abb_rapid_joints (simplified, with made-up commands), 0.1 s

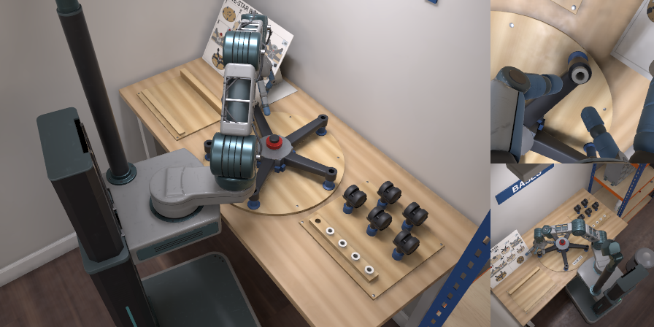R joints 20 -78 36 80 0 64 65, 458 333 130, 1 1 -100, 99 -12 1, 39, tips 0 -29 157, 123 0 139, 0 29 157, -124 0 138. Torso joints 586. Base. Camera -83 -820 1130, 27 63 -73, 91 -41 -1
MoveAbsJ [20.1,-78.3,35.7,79.6,0.3,64.2,65.1], v10, fine, tool0;
g_MoveTo 38.7;
Set_thumb [0.0,-28.7,157.2];
Set_index [123.3,0.0,138.8];
Set_middle [0.0,29.0,157.2];
Set_ring [-123.8,0.0,138.3];
Set_torso [586.2];
Set_base [0.0,0.0,0.0];

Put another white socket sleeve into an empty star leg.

MoveAbsJ [27.6,-82.3,28.7,87.9,0.2,63.1,61.7], v400, fine, tool0;
Set_thumb [0.0,-29.1,157.1];
Set_index [123.8,0.0,138.2];
Set_middle [0.0,29.5,157.2];
Set_ring [-123.5,0.0,138.5];
